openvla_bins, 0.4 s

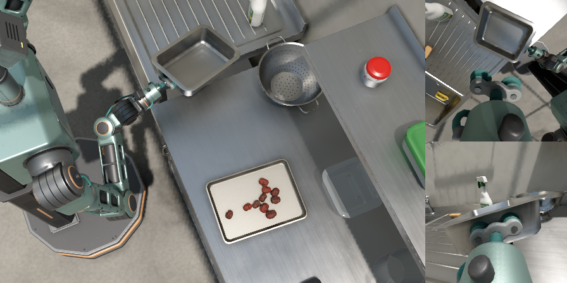R -135 -209 1640, 79 -61 9, 60 73 -34, 0. L -83 -428 1383, 0 32 95, -61 75 -25, 40. Camera 1650, 4 -31 -95

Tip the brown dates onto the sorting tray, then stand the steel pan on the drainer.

119 51 163 134 100 112 0 128 128 128 128 128 128 255
